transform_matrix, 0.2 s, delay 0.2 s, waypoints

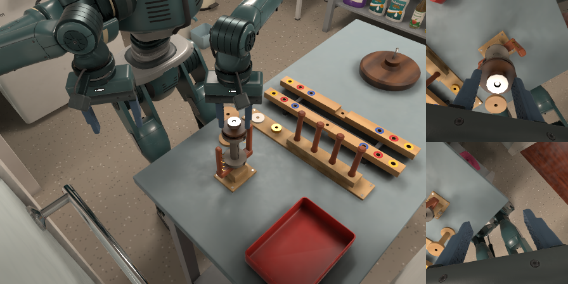R 317 -325 251, 1 1 -100, -58 -81 -1, 74. L 446 -125 196, 0 0 -100, -76 -65 0, 45. Base. Camera 820 -498 736, -51 42 -75, 69 73 -6
right matrix: 0.812 -0.583 0.009 0.317 -0.583 -0.812 0.006 -0.325 0.004 -0.010 -1.000 0.251; gripper: 0.074
left matrix: 0.652 -0.759 0.001 0.446 -0.759 -0.652 -0.003 -0.125 0.003 0.001 -1.000 0.196; gripper: 0.045
base: 0.000 0.000 0.000

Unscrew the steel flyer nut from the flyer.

left matrix: 0.658 -0.753 0.003 0.446 -0.753 -0.658 -0.003 -0.126 0.004 -0.001 -1.000 0.196; gripper: 0.015
